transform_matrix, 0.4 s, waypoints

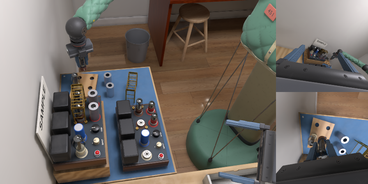R 872 -385 163, 0 0 -100, -100 -1 0, 29. L 735 369 518, 74 -66 -12, -58 -71 40, 110. Base. Camera 1064 508 1061, -31 -54 -78, -89 45 4
right matrix: 0.012 -1.000 0.000 0.872 -1.000 -0.012 -0.002 -0.385 0.002 0.000 -1.000 0.163; gripper: 0.029
left matrix: 0.351 -0.575 0.739 0.735 0.232 -0.711 -0.664 0.369 0.907 0.405 -0.116 0.518; gripper: 0.110
base: 0.000 0.000 0.000

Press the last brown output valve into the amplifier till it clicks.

right matrix: 0.484 -0.875 0.002 0.821 -0.875 -0.484 0.003 -0.241 -0.002 -0.004 -1.000 0.188; gripper: 0.018
left matrix: 0.352 -0.575 0.739 0.735 0.231 -0.712 -0.664 0.369 0.907 0.404 -0.117 0.518
